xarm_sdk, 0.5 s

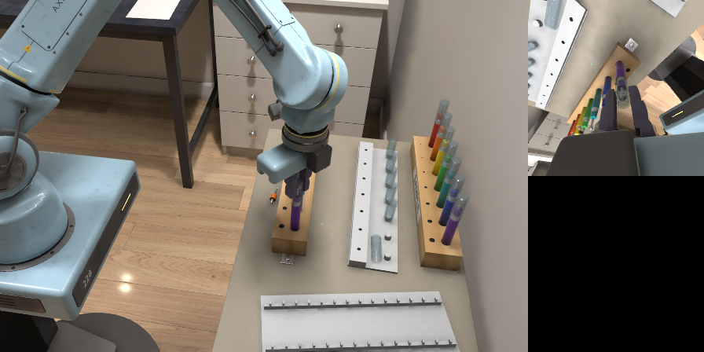R 519 91 138, 0 -1 -100, -67 -74 1, 17. Camera 546 -500 684, -11 74 -67, 99 15 1
arm.set_servo_cartesian([518.7, 91.4, 137.8, 179.6, 0.0, -42.4])
arm.set_gripper_position(197)

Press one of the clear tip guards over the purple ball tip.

arm.set_servo_cartesian([520.3, 93.7, 136.8, 179.5, 0.1, -42.3])
arm.set_gripper_position(380)
